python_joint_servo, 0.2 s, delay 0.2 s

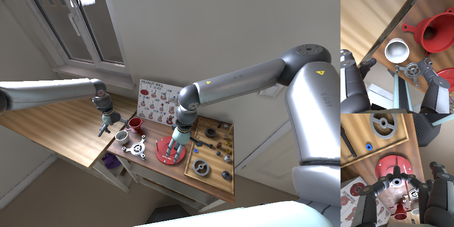R joints 109 28 -113 123 -67 7 47, 417 -100 164, -1 3 -100, -71 70 3, 13, tips 0 -17 144, 23 78 145, 0 14 146, -23 78 145. L joints 105 32 -126 82 -63 16 -119, 606 259 118, 0 -1 -100, 18 -98 1, 96, tips 0 58 145, 23 -99 132, 0 -56 146, -23 -102 129. Torso joints 825. Base. Camera 136 -10 694, 70 -9 -71, -13 -99 0
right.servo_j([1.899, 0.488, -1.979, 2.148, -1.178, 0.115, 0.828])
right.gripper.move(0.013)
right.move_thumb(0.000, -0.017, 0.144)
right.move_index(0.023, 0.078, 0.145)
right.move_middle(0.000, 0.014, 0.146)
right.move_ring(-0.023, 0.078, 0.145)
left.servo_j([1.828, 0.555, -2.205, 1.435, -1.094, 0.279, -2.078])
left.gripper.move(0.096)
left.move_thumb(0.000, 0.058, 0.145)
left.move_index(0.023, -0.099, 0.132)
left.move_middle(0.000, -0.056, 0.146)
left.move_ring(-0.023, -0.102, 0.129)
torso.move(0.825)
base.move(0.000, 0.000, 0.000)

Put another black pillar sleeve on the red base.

right.servo_j([1.810, 0.459, -2.047, 2.107, -1.120, 0.002, 0.800])
right.gripper.move(0.000)
right.move_thumb(0.000, -0.005, 0.140)
right.move_index(0.023, 0.077, 0.145)
right.move_middle(0.000, -0.005, 0.138)
left.servo_j([1.831, 0.556, -2.205, 1.437, -1.097, 0.280, -2.078])
left.move_index(0.023, -0.103, 0.129)
left.move_ring(-0.023, -0.103, 0.130)
torso.move(0.824)
